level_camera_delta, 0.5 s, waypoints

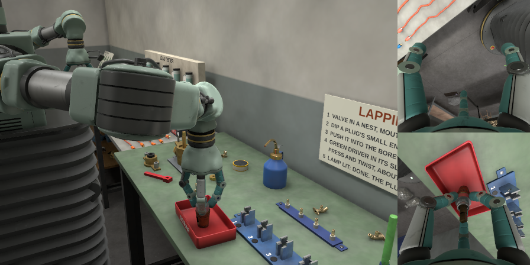R -1 407 680, 0 100 0, 83 0 -55, 26, tips 0 -21 147, 18 10 147, -19 11 147. L -462 246 1294, 0 100 0, 43 0 -90, 142, tips 0 82 147, 71 -41 147, -71 -41 147. Base. Camera 468, -1 32 95, 100 3 0

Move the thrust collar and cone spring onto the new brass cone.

R500472500500499500483t500508496i488493494m512494494 L500500500500500500500 B500500500
